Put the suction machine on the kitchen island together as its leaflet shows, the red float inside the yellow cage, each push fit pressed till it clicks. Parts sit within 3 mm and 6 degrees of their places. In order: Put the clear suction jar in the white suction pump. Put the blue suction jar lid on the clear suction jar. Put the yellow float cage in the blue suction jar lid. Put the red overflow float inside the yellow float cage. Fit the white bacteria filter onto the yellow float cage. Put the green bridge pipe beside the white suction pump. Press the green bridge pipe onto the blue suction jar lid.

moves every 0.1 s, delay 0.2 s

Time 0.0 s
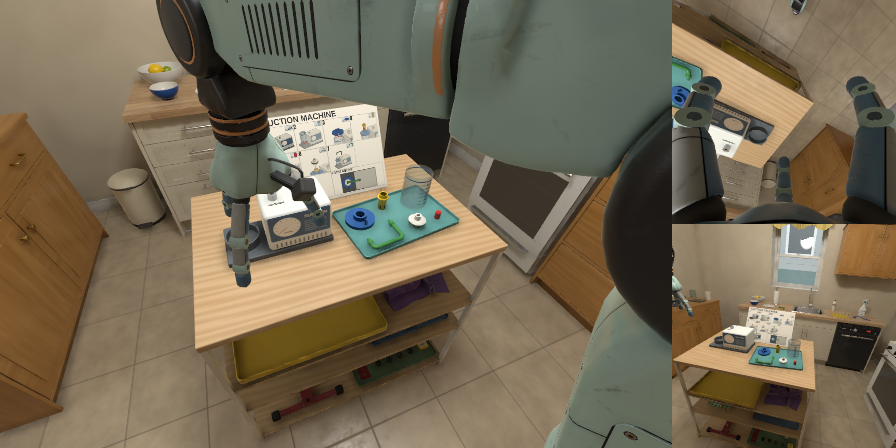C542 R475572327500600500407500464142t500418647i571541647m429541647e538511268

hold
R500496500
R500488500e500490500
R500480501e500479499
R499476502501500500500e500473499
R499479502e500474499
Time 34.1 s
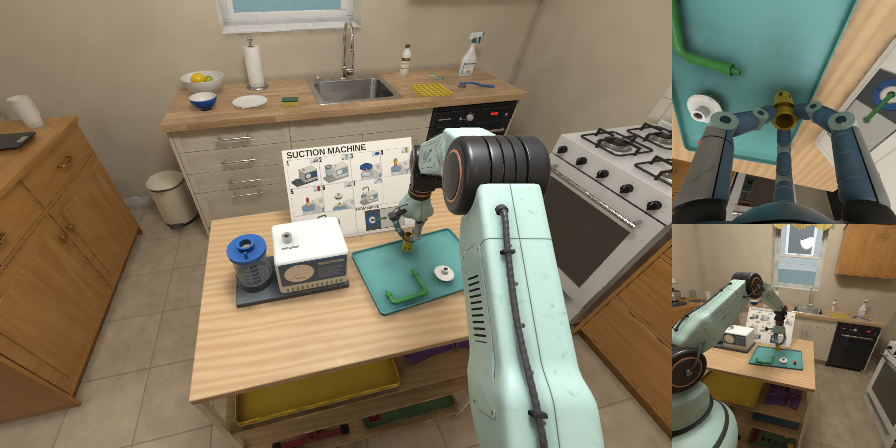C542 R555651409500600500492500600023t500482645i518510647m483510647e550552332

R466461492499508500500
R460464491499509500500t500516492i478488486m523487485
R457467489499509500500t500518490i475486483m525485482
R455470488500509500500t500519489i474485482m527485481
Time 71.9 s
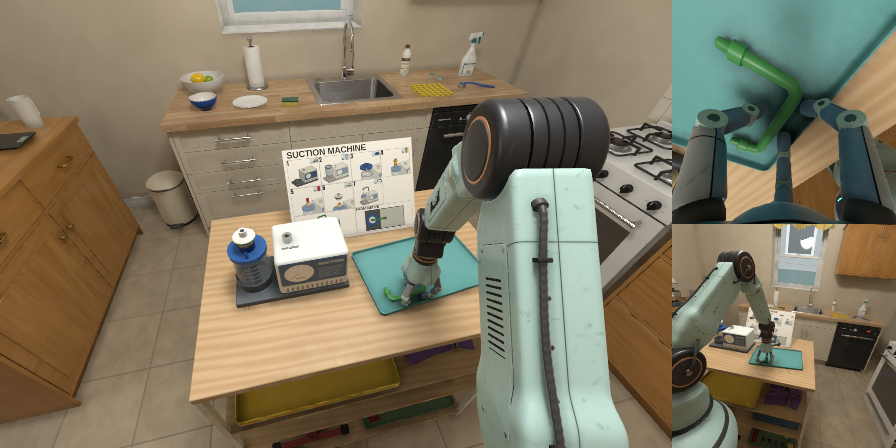C542 R553670369500600500533500406040t500472646i525514647m475514646e548536319

Rt500504500i495497500m504498500
Rt500504500i495497500m504498500
Rt500504500i495497500m504498500
Rt500504500i495497500m504498500
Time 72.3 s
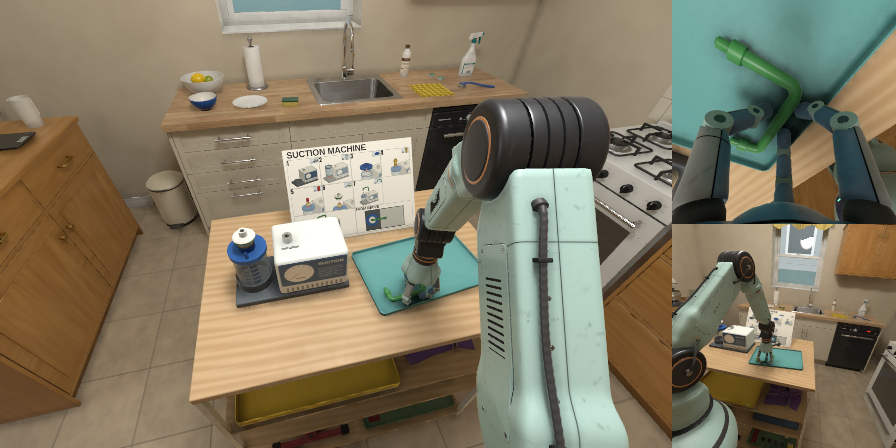C542 R553670369500600500533500406029t500477646i519511647m480512646e548536319

Rt500504500i495497499m504498500
Rt500504500i495497499m504498500
Rt500499500i495497499m504498500
Ri495497500m504497500
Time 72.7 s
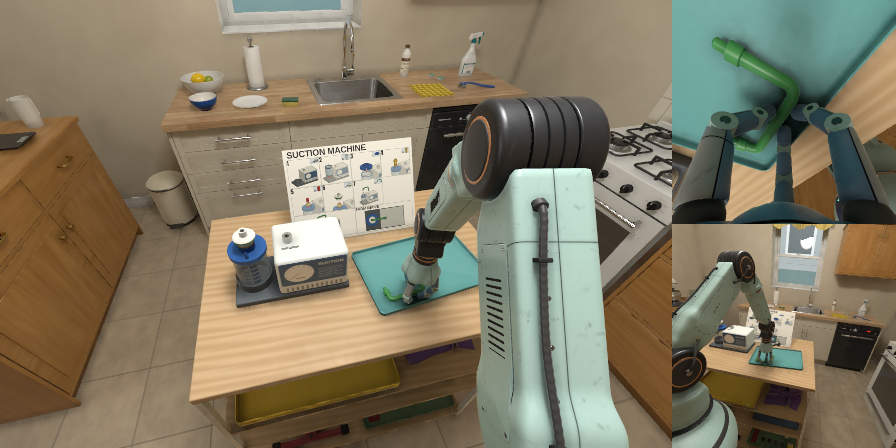C542 R553670369500600500533500406021t500481646i515509647m484510647e548536319

Rm500499500
Rt500513495i486491491m514492492
Rt500525487i473484478m526485479
Rt500533479i467480466m534480468
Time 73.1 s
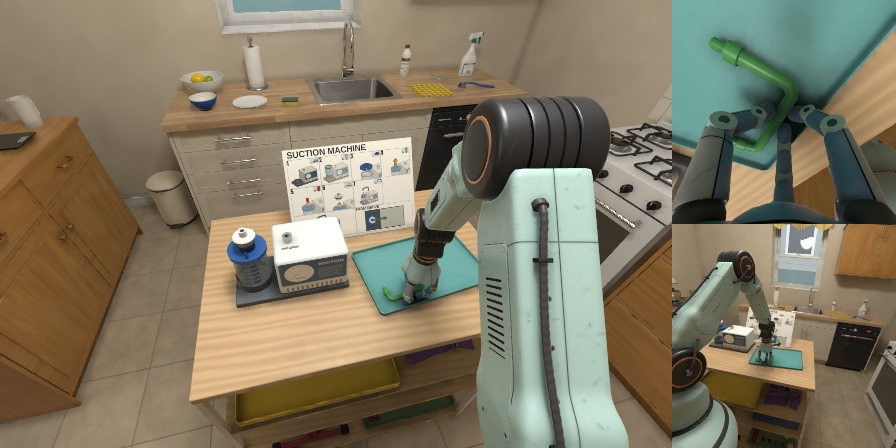C542 R553669369500600500533500406017t500479647i511507647m487508647e548536319

Rt500531480i472481471m528482473
hold
hold
R500490500
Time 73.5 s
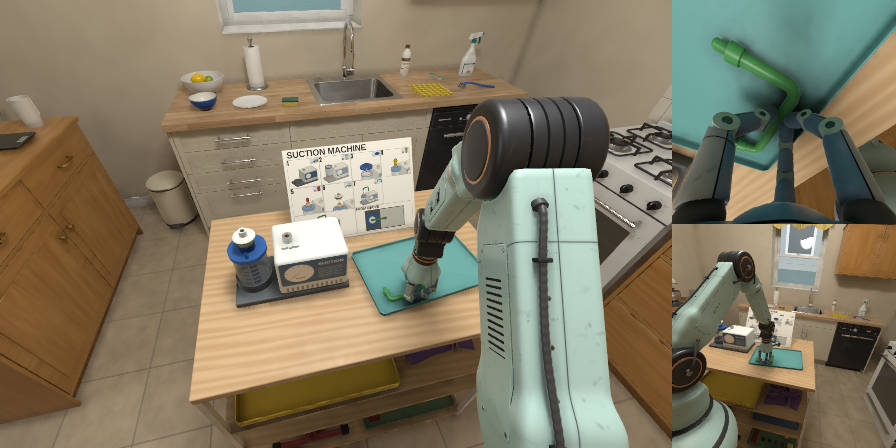C542 R553670369500600500533500406005t500484645i504506643m494506643e548536319

R500479500500499500500
R500470501498494499500
R499467501496490497500
R498467502494486495500
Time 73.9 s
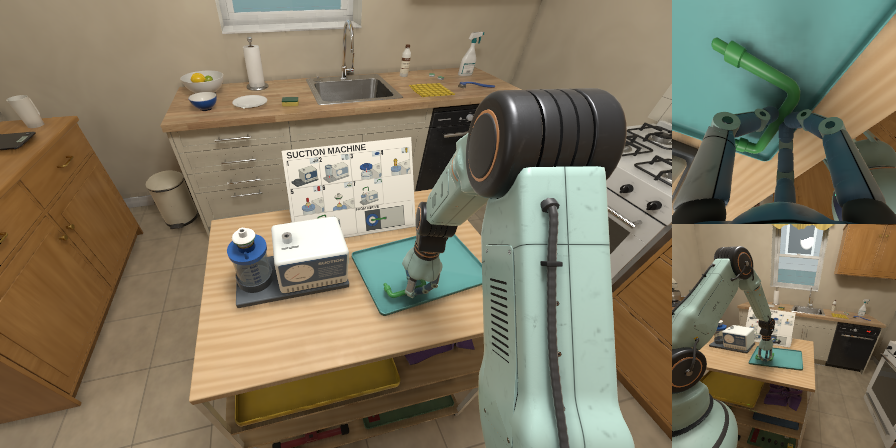C542 R553664368500600499535499406005t500484645i504507643m494507643e548533317

R497469503493484494500
R495472504493484494500
R493473505493484494500
R492475506494484493500
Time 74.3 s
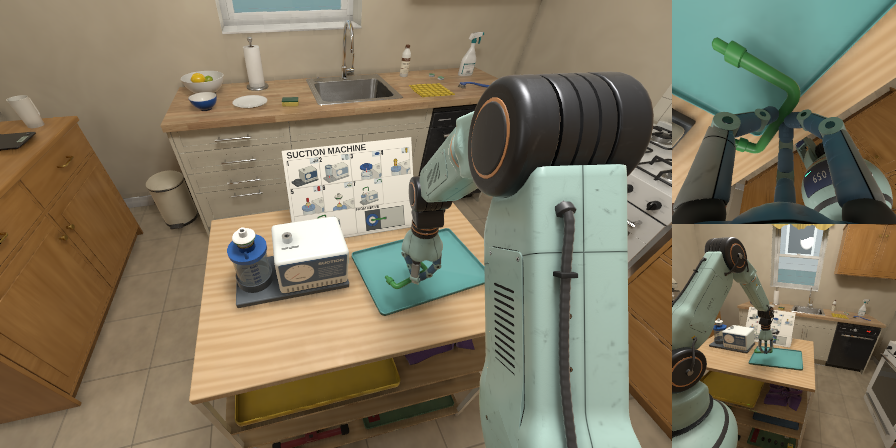C542 R553649369509599492554489416005t500484645i504507643m494507643e546528311

R491476506494484492500
R489478506494484492500
R488480507494484492500
R488481507495484492500
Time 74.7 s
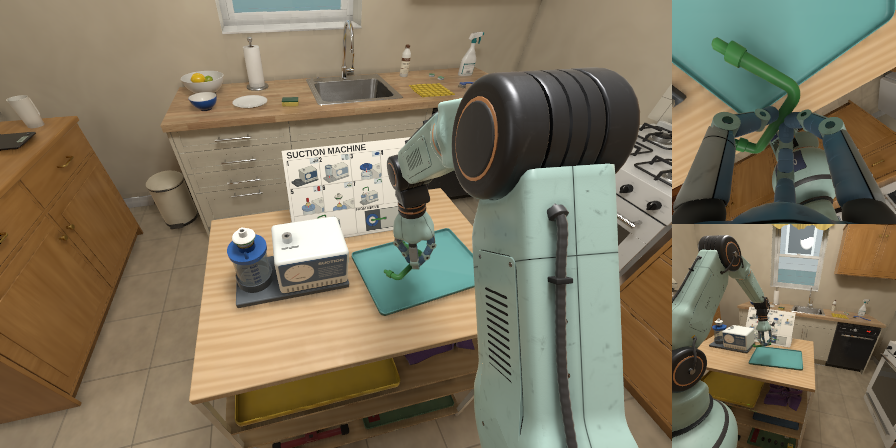C542 R549638371522597487570475434005t500484645i504507643m494507643e541527310

R487482507495484491500
R485482507496484491500
R484484507496484491500
R484485507497484490500
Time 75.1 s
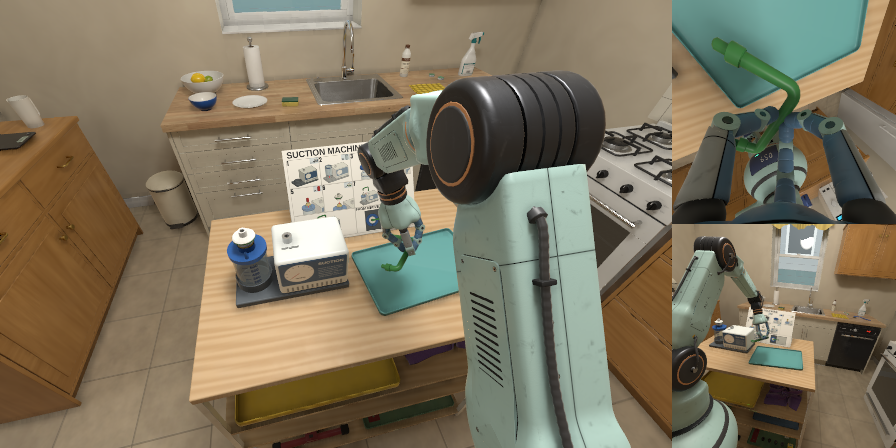C542 R544630375538592487580461454005t500484645i504507643m494507643e536528310

R484486507497484490500
R483486506498484490500
R482487505498484490500
R482488505499485490500
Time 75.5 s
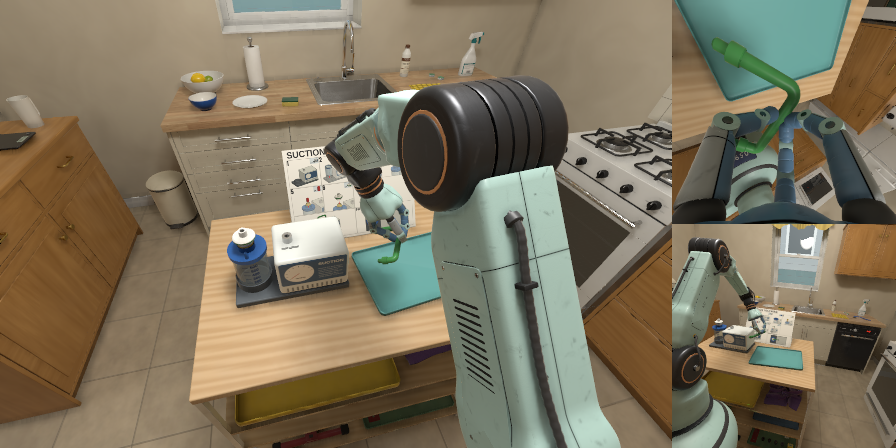C542 R538622378553585494582447477005t500484645i504507643m494507643e530529309

R482488506499484489500
R482489505500484489500
R481489504501484489500
R481490504501485489500
